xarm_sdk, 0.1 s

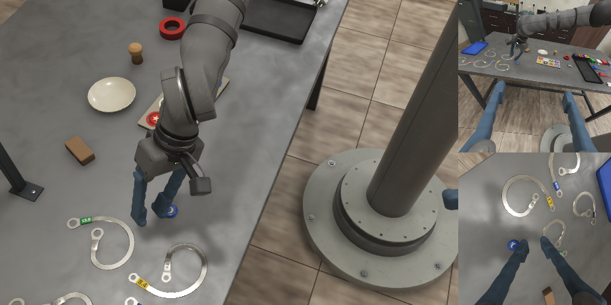R 768 -114 42, 39 0 -92, 92 -1 39, 26. L 430 184 232, 41 -79 -46, -88 -47 1, 124. Camera 920 271 776, -37 -44 -82, -77 63 1
right.set_servo_cartesian([768.3, -114.5, 42.3, 156.8, 0.0, 89.6])
right.set_gripper_position(178)
left.set_servo_cartesian([429.8, 184.3, 232.1, 179.3, -62.6, -61.6])
left.set_gripper_position(850)

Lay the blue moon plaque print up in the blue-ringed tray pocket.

right.set_servo_cartesian([769.9, -113.0, 41.7, 156.3, -0.2, 90.3])
left.set_servo_cartesian([429.7, 184.1, 232.2, 179.3, -62.7, -61.6])
